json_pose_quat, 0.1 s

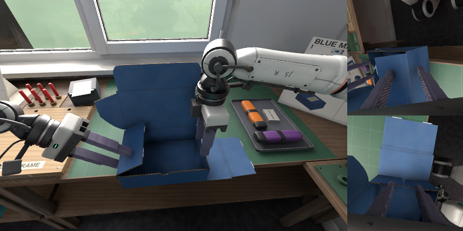R 424 -116 846, -4 0 -100, -100 -1 4, 52. L 392 123 848, 0 -73 -68, -1 68 -73, 58. Base. Head -5 43. Camera 150 -6 1229, 73 -6 -69, -8 -100 0
{"right": {"position": [0.424, -0.116, 0.846], "rotation": [0.012, 0.711, -0.703, -0.013], "gripper": 0.052}, "left": {"position": [0.392, 0.123, 0.848], "rotation": [0.000, -0.003, 0.917, -0.400], "gripper": 0.058}, "base": [0.000, 0.000, 0.000], "head": [-0.081, 0.758]}

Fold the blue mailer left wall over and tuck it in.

{"right": {"position": [0.425, -0.118, 0.836], "rotation": [0.016, 0.711, -0.703, -0.017], "gripper": 0.053}, "left": {"position": [0.393, 0.114, 0.835], "rotation": [0.000, -0.003, 0.967, -0.255], "gripper": 0.046}}
